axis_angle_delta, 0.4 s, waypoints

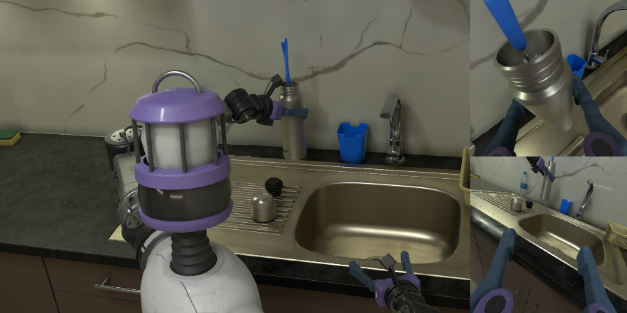R 483 96 947, 29 95 -10, 96 -29 0, 100. L 612 660 1065, 87 27 -42, 30 -95 0, 66. Camera -244 -883 1900, 35 81 -48, 89 -45 -11

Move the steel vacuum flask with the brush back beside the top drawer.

right position: 0.0 0.0 0.0
left position: -1.7 14.9 -1.8; rotation: 0.04 -0.01 1.00 15.4; gripper: 5.6
